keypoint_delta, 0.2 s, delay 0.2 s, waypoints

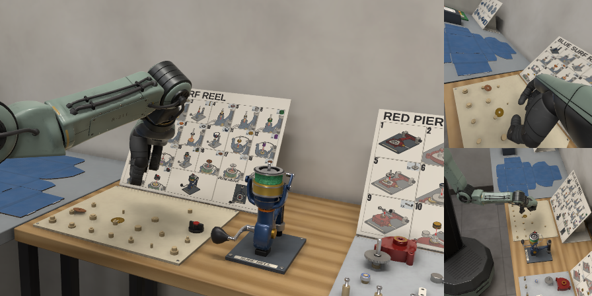R -174 343 999, -17 98 -6, -18 3 98, 15, tips 23 32 129, 23 80 130, 8 52 89, -13 48 80. Base. Camera 440, 1 25 97, 100 -5 0

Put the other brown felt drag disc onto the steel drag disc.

R421543542497497487481497492t500500500i500500501m500500500r500500500 B500500500
